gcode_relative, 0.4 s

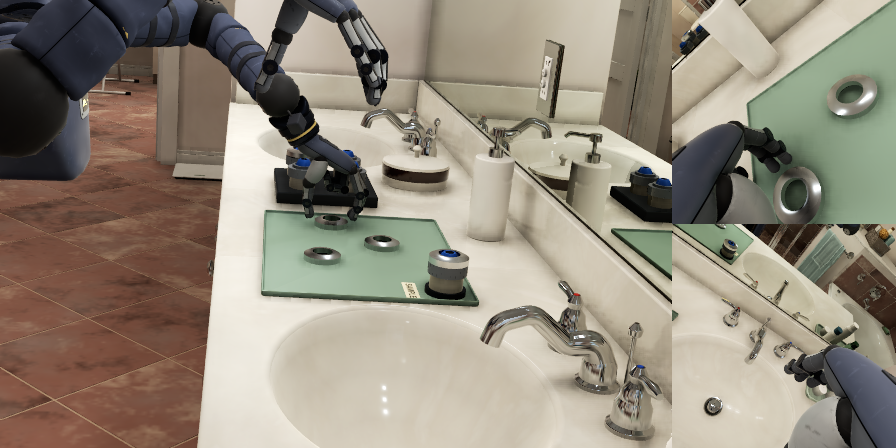R 390 -420 335, 0 0 -100, 98 -20 0, 96, tips 15 -12 123, 21 106 124, 4 106 125, -13 107 122, -28 104 102. L 535 138 30, 0 0 -100, -100 1 0, 60, tips 15 -9 124, 24 -84 125, 6 -84 126, -10 -40 66, -21 -39 60. Base. Camera 202 -1426 497, 21 93 -29, 98 -19 8

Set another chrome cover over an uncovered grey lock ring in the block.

T2 G91 G1 X-0.3 Y-0.1 Z-11.5 A0.0 B0.0 C0.0 S60.2
